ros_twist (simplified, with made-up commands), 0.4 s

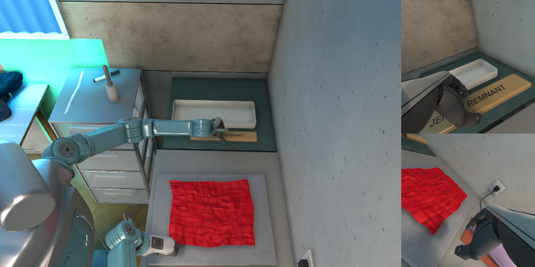R 428 22 118, 0 0 -100, 100 7 0, 27, tips 15 17 125, 15 76 126, 6 43 75. L 617 570 75, 42 1 -91, 3 -100 0, 29, tips 15 -15 124, 15 -75 125, 6 -44 67. Camera 567 -306 1194, -4 62 -79, 100 6 0

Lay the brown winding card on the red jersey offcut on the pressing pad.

right_twist: {linear: {x: 0.000, y: 0.000, z: 0.000}, angular: {x: 0.00, y: 0.00, z: 0.00}}
right_gripper: {position: 0.027}
right_thumb: {thumb_x: 0.000, thumb_y: 0.000, thumb_z: 0.000}
right_index: {index_x: 0.000, index_y: 0.000, index_z: 0.000}
right_middle: {middle_x: 0.000, middle_y: 0.000, middle_z: 0.000}
left_twist: {linear: {x: -0.032, y: -0.123, z: 0.039}, angular: {x: 0.01, y: -0.01, z: -0.59}}
left_gripper: {position: 0.014}
left_thumb: {thumb_x: 0.000, thumb_y: 0.000, thumb_z: 0.000}
left_index: {index_x: 0.000, index_y: 0.000, index_z: 0.000}
left_middle: {middle_x: 0.000, middle_y: 0.000, middle_z: -0.006}
